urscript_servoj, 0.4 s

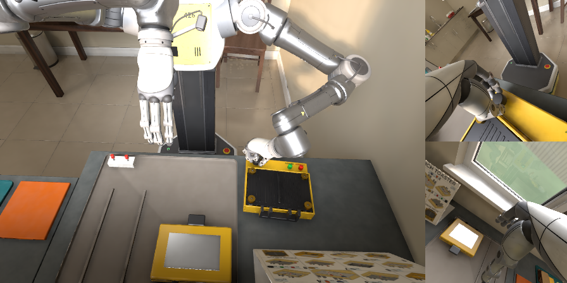R joints 106 40 -67 98 -104 94 -100, 561 38 443, 0 0 -100, 100 0 0, 104, tips 9 -10 133, 25 112 135, 7 113 135, -11 113 131. L joints 23 68 -38 125 102 -81 -77, 393 289 61, -1 0 -100, 59 80 0, 20, tips 16 -33 135, 26 -70 135, 7 -69 136, -11 -46 60. Torso joints 723. Base. Camera 949 150 836, -64 -3 -77, -4 100 0
servoj([1.8581, 0.6907, -1.1616, 1.7059, -1.8126, 1.6361, -1.7481]) # right
rq_move(0) # right
set_thumb([0.009, -0.010, 0.133]) # right
set_index([0.025, 0.112, 0.135]) # right
set_middle([0.007, 0.113, 0.135]) # right
set_ring([-0.011, 0.113, 0.131]) # right
servoj([0.4016, 1.1815, -0.6548, 2.1785, 1.7810, -1.4058, -1.3435]) # left
rq_move(205) # left
set_thumb([0.016, -0.033, 0.135]) # left
set_index([0.026, -0.070, 0.135]) # left
set_middle([0.007, -0.069, 0.136]) # left
set_ring([-0.011, -0.046, 0.060]) # left
set_torso([0.723])
set_base([0.000, 0.000, 0.0000])

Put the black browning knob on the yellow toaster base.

servoj([0.3988, 1.1794, -0.6577, 2.1748, 1.7759, -1.4043, -1.3480]) # left
rq_move(242) # left
set_thumb([0.015, -0.045, 0.131]) # left
set_index([0.024, -0.065, 0.134]) # left
set_middle([0.006, -0.062, 0.133]) # left
set_ring([-0.011, -0.046, 0.061]) # left
set_base([0.000, 0.000, -0.0003])
